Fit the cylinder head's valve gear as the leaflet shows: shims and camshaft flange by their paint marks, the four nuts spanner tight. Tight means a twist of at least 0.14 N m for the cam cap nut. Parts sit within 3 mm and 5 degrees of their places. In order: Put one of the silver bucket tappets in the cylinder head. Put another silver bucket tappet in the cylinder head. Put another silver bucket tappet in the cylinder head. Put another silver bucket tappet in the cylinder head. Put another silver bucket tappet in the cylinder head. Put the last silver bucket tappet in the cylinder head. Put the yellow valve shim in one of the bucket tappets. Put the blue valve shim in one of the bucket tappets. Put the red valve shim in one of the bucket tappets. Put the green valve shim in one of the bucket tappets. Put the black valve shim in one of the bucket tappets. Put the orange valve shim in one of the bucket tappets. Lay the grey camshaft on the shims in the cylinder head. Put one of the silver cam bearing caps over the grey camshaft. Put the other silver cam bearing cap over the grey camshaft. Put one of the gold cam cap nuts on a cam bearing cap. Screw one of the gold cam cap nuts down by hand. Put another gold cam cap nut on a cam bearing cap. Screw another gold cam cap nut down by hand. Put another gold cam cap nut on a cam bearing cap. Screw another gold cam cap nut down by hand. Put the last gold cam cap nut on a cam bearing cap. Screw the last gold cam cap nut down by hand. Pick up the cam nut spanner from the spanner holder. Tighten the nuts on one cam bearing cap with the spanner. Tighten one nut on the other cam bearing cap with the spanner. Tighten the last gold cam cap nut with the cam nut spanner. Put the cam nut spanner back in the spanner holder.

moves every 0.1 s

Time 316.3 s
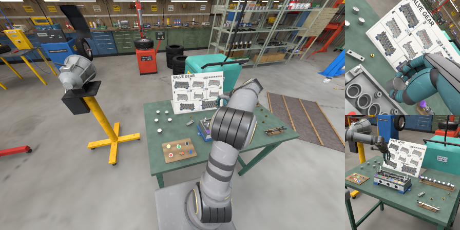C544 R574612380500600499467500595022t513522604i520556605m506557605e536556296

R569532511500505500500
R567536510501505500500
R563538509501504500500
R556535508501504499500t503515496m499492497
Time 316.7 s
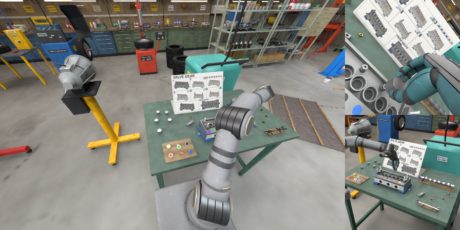C544 R592621383499600499472501596022t513522604i520556605m506557605e546565308

R548531507
R534525505501503499500
R522520503
R511513501
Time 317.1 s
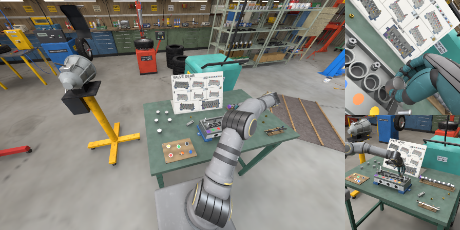C544 R607631384500600500475500597022t514521604i520556605m505556605e555574313

R505506501
hold
hold
hold
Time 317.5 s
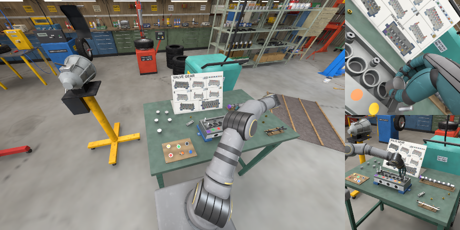C544 R608633385500600500475500597022t514521604i520556605m505556605e556575313

R499506500
R499512500
R499516500t500516496
R500517500
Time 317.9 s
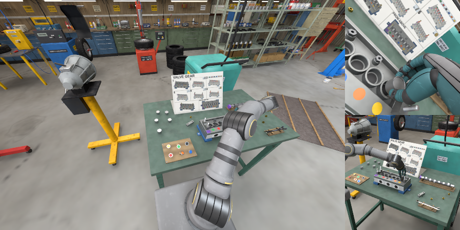C544 R608636385500600500475500597022t514522604i520556605m505556605e556575314

R500515500
R500514500t500512497i499494498m500495498
R499510500t500504499i500498499m500498499
R500509501t500499500i500501500m500501500
